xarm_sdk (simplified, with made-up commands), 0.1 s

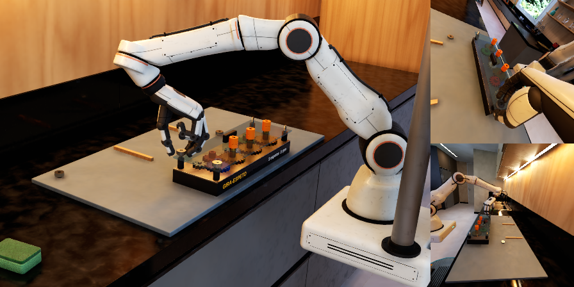R 560 191 113, 0 1 -100, -68 -74 -1, 29, tips 21 41 176, 34 91 178, 9 91 178, -14 57 93, -30 56 83. Base. Camera -362 1471 736, 50 -79 -36, -83 -55 5
arm.set_servo_cartesian([559.8, 190.8, 113.0, -179.5, 0.6, -42.7])
arm.set_gripper_position(178)
arm.move_thumb(21.2, 41.5, 176.5)
arm.move_index(33.9, 91.4, 177.9)
arm.move_middle(8.8, 91.3, 177.6)
arm.move_ring(-13.9, 57.4, 92.8)
arm.move_little(-30.3, 56.4, 82.5)
base.move(0.0, 0.0, 0.0)

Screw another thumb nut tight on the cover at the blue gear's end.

arm.set_servo_cartesian([558.1, 190.4, 113.6, -180.4, -0.1, -14.2])
arm.move_thumb(20.5, 41.9, 176.5)
arm.move_index(33.9, 91.1, 177.9)
arm.move_ring(-13.9, 57.5, 93.0)
arm.move_little(-30.3, 55.4, 84.2)
base.move(0.0, -0.1, 0.0)
